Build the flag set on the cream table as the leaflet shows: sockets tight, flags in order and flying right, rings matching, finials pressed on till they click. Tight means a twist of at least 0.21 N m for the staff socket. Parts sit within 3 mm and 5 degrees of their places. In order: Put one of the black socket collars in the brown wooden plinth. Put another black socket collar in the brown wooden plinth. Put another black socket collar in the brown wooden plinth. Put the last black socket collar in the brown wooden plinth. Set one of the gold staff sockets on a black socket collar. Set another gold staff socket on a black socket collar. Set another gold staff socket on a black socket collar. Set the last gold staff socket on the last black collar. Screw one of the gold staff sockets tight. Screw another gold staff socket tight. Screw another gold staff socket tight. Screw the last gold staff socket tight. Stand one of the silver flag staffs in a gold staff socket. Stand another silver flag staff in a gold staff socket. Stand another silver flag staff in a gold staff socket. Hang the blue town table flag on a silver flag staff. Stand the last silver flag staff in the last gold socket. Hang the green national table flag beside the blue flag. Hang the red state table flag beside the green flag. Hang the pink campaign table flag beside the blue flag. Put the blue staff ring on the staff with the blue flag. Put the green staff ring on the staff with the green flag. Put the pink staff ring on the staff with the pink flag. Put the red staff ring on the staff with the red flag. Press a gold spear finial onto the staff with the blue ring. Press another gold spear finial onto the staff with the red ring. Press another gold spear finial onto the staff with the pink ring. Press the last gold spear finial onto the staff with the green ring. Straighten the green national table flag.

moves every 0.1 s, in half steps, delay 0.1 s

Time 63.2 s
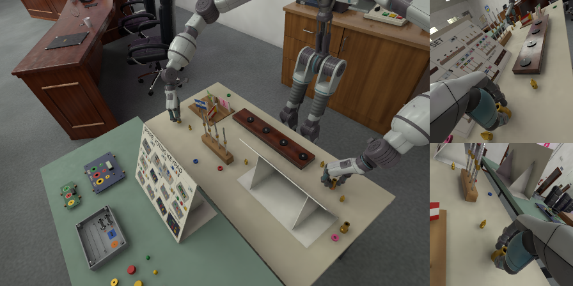C547 R410745538500600500485500401015t521538653i534572654m509573654e473634638 L598746401501600500599499485014t522462654i533428655m509428655e701621435

Ri500495500m500496500 Lt500495499i500501499m500501500
Rt500504499i500499499m500499499 Lt500491498i499502499m500503500
Rt501512497i499497498m499498498 Lt501490498i499502499m500504499
Rt502518495i498495497m499495497 Lt501491498i499504499
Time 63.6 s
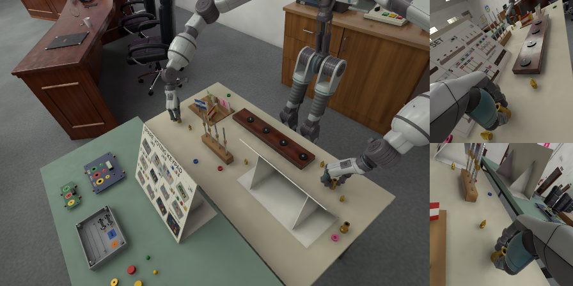C547 R410745538500600500485500401012t521537653i534569655m509570654e473634638 L598746401501600500599499485011t521460653i534429654m509428654e701621435

Rt502517495i498493497m499493497 Lt501490497i499505498m500505498
Ri498492497 Lt501489497i499506498
Rt501515496 Lm499506498
hold
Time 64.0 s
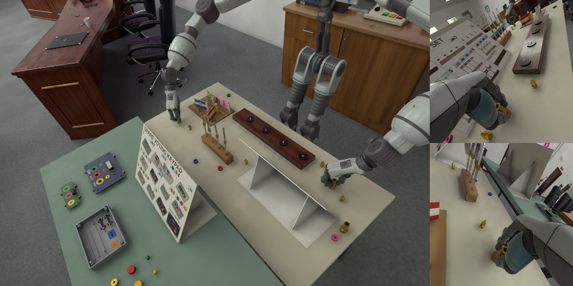C547 R410745538500600500485500401009t522541652i533570654m508570654e473634638 L598746401501600500599499485010t522459653i533430654m509428654e701621435

hold
hold
hold
R501486499 L500486500
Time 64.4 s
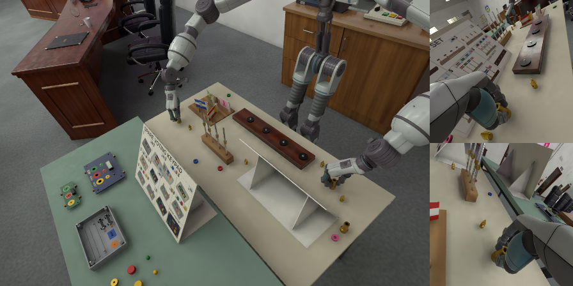C547 R410745538500600500485500401009t522541653i533570654m508570654e473634638 L598746401501600500599499485009t522459653i533430654m509429654e701621435

R504468499500498500500 L499470504500498500500
R517442497500494500500 L489448517500496500500t501488497m500505497
R538428495500490500500e492446531 L479436538501492501500t501489497
R563432489500484500500e493446533 L465436558501488501500t501488496i499506498m500506497
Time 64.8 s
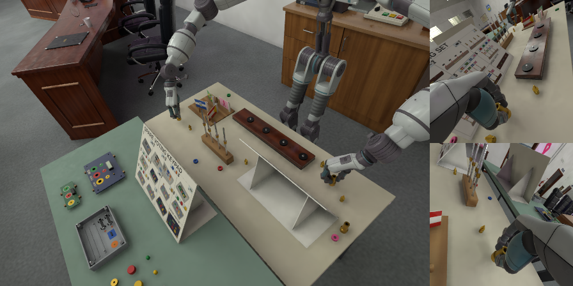C547 R413737537500600500488500401009t521541653i533570654m508570654e472630641 L597738404501600500599499487009t522459653i533430654m509429654e703618435

R579440485499478499500e495456528 L457448570500484500500t501485495i499507497m500507497
R589464480500476497500 L453466577501482499500t501484495
R585472479501476499500 L453474574503482500500t501485495i498507497m499508496
R586476478501474499500 L452480573501482501500
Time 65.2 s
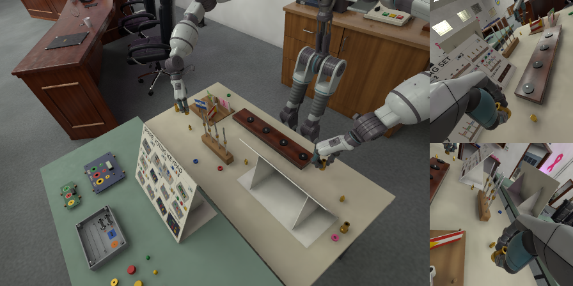C547 R429726534499600500503500400008t521541653i533570654m508570654e471620648 L588728418501600500600499499008t522458653i534430654m509429654e706612436

R589480480500474497500 L452486576500482500500
R593486479500474497500t500514495e497492500 L450488580500482500500
R600490477501472499500e497490492 L446488584501480501500
R607494473501470499500e497494486 L442490589501478501500
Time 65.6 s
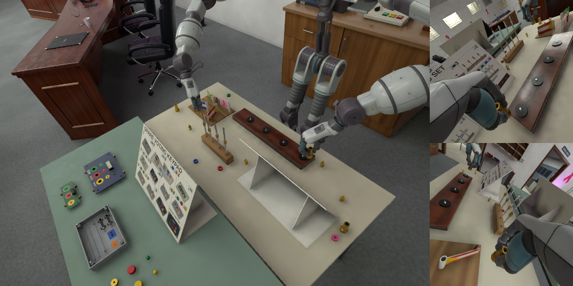C547 R448722529500600500522500402008t521541652i533570654m508570654e471618649 L577726434501600500599499512008t522458653i533430654m508429654e703615435

R610496473500468497500e497500483 L440492590500478500500
R611500474500468497500e495504479 L442498591500478500500
R611500474500468500500e495504473 L446502584500478500500
R610498473500470500500e497504466 L452506573499482501500
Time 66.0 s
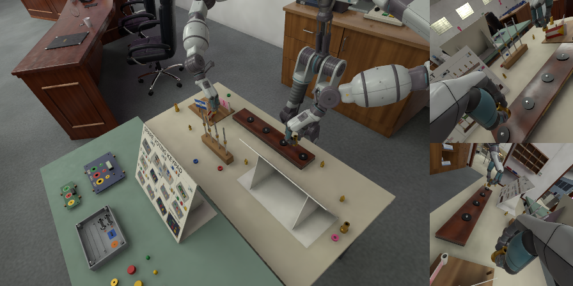C547 R472722524500600500544500410008t521541652i533570654m508570654e470617646 L565725453500600501596499528008t522458653i533430654m508429654e696627434

R611502474501470499500e497508460 L468514553500488500500
R611504474500468497500e497510455 L483518531500494500500
R611506474500468497500e496512449 L495512511
R609506474501470499500e498512445
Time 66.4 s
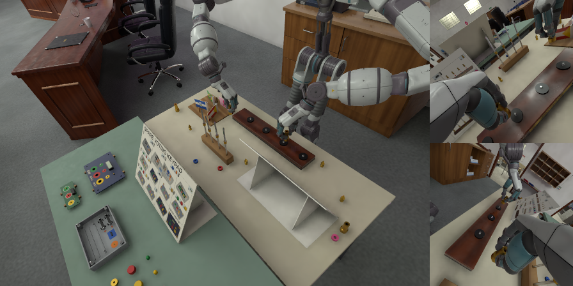C547 R495722518500600500563500423008t521541652i533570654m508570654e469618638 L558727463500600501593500536008t522458653i533430654m508429654e688639435

R597510477500472500500e501514445
R583514480500476500500e504516450
R558516486501484499500e502516463
R534516494500492497500e502514477
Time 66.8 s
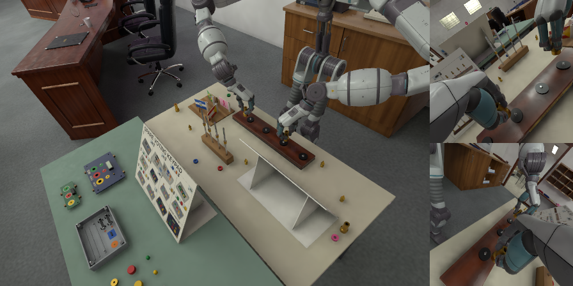C547 R515725513499600500577501436008t521541652i533570654m508570654e469621627 L559727463500600500593500536008t522458653i533430654m508429654e688639435

R513512498 L499500501
Lt500485496
R500498500500500500500
L501500501500498500500
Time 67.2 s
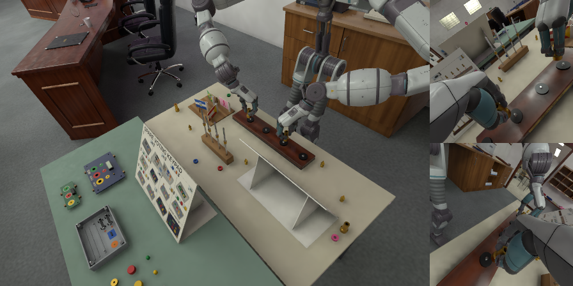C547 R518727513500600500578500438008t521541652i533570654m508570654e470622624 L558728463500600500593500536008t521458653i533430654m508429654e688640435

hold
hold
R501506504 L497510511499500499500
R504512510 L496522521
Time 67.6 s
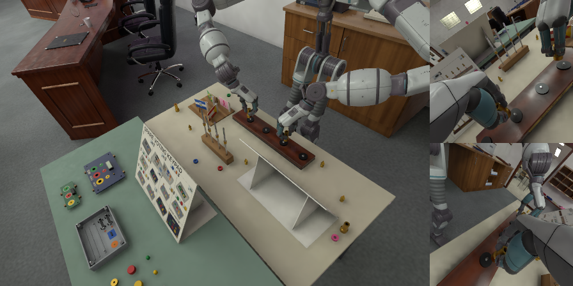C547 R518727513500600500578500438008t521541652i533570654m508570654e470622624 L558728463500600500593500537008t521458653i533430654m508429654e688640435

R507522518 L495528523
R509524520499500501500 L495524514
R510522513 L496518504
R506514503 L497514497
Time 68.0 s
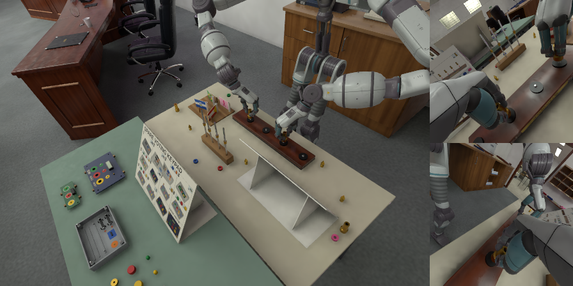C547 R519732516500600500578500438008t521541652i533570654m508570654e470624625 L557733467501600500593499537008t521458653i533430654m508429654e685645436

R504510496 L499508496
R503512494 L500506500
R501510499
R500508500
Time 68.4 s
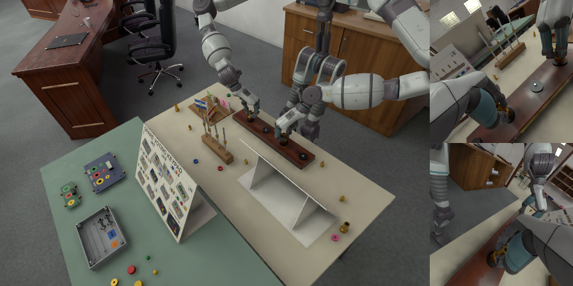C547 R520734516500600500578500438008t521540652i533569654m508570654e470626625 L557735467501600500593500537008t521458653i533430654m508429653e685646437

R500508500
Rt499516496
hold
hold
R499506499500514500500 L500502500500516500500
